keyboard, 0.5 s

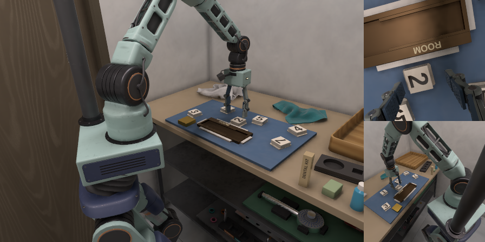R 205 459 1009, 0 100 -1, -67 1 74, 76. Base. Camera 531, -3 44 90, 100 6 0

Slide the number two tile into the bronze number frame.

> d6 f10 s7
